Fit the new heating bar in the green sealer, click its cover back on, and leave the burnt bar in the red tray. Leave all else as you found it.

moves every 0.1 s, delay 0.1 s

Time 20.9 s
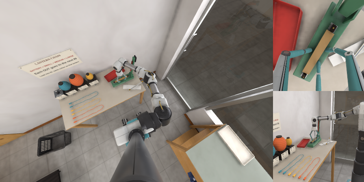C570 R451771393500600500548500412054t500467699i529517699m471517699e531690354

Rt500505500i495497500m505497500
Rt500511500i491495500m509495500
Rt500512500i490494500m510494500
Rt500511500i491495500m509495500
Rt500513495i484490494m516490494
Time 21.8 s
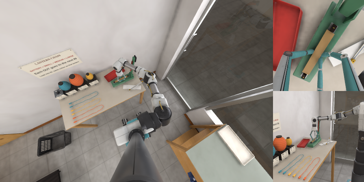C570 R451771393500600500548500413020t500476698i505512695m495512695e531690354

Rt500541484i477469484m523469484
Ri478468484m522468484
R499496499
R499494499t500542483i480467484m520467484
R499493499
R499491499i482466484m518466484
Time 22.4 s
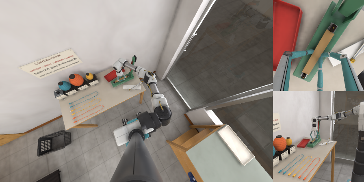C570 R451771392500600500548500413019t500476698i505511695m496511695e532690354

R499489499
R500489499t500543482i484466485m516466485
R500493499i485466486m515466486
R500494499i486466486m514466486
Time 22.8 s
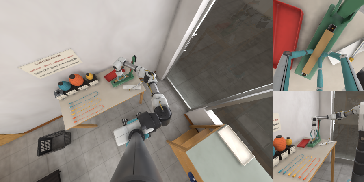C570 R451768393500600500548500412018t500474698i505509695m495509695e532689354

R500492498i487466486m512466486
R500489497
R499484494
R498482485
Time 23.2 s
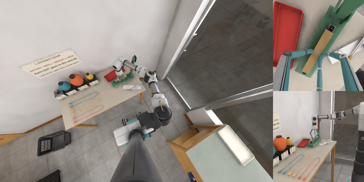C570 R451765392500600500548500413018t500473698i505508695m496508695e532688355

R496483472
R494488458t500546481i488467487m511467487
R492493447
R492497441
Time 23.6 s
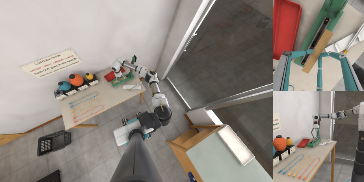C570 R450760382500600500548500412018t500473698i505508695m496508695e535687355

R492498438e503516494
R492499437e500515494
R491500437e497514494
R492507441e495515493
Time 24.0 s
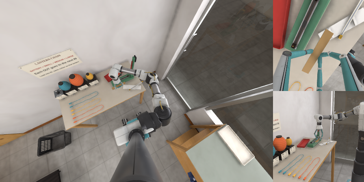C570 R447760357500600500548500412018t500473698i505508695m496508695e536693353

R492520448
R494532461
R497541477
R499540490
